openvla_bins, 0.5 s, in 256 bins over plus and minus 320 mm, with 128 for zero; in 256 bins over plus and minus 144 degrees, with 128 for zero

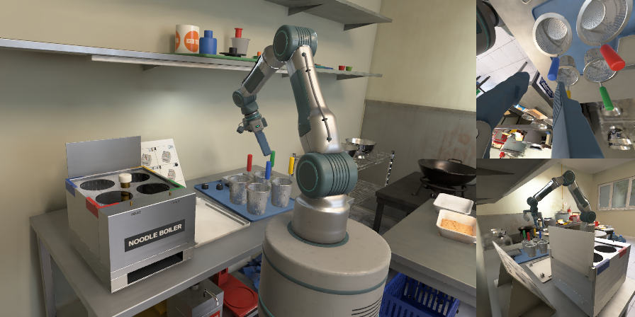R 119 -35 1365, 38 89 27, -8 -26 96, 46. Base. Camera 602, 6 -96 -27

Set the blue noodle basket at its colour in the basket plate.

128 129 129 128 128 128 130 128 128 128
